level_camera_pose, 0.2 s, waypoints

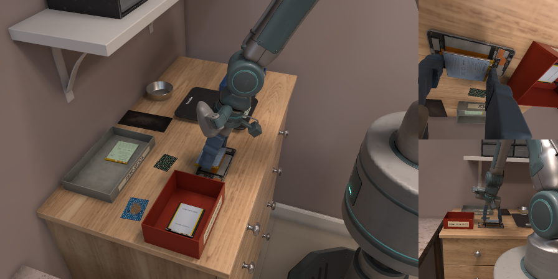R -6 589 629, -31 95 -2, -36 -14 -92, 75. Camera 1479, 0 64 77, 100 0 0
R498647407469595498464486408075

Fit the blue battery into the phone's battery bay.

R502648408470595498463486408070
